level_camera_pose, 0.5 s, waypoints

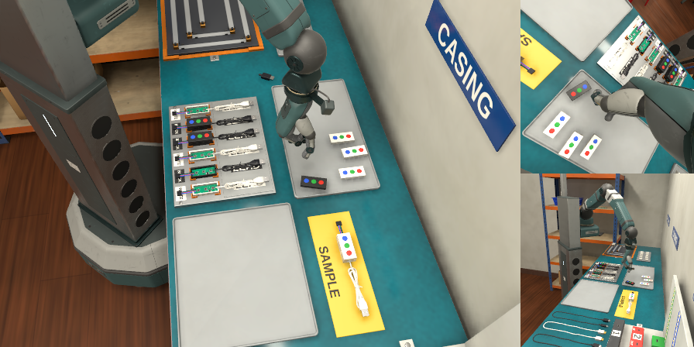R 108 771 617, 59 80 7, -80 60 -8, 0, tips 52 65 106, 21 42 63, 5 46 117. Base. Camera 846, -1 82 57, 100 1 0
R527693404559580507420560492000t500500500i500500500m500500500 B500500500

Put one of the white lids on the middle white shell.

R551702398560580506421560492000t498500500i500500501
